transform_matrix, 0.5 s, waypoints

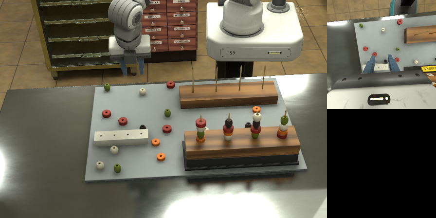R 523 -350 1099, -24 -2 -97, -10 100 1, 37. Camera 1651 -162 1930, -75 -7 -65, -6 100 -4
matrix: -0.966 -0.097 -0.238 0.523 -0.096 0.995 -0.017 -0.350 0.239 0.007 -0.971 1.099; gripper: 0.037

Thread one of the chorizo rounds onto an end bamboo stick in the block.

matrix: -0.927 -0.094 -0.364 0.546 -0.089 0.996 -0.030 -0.392 0.365 0.005 -0.931 0.960
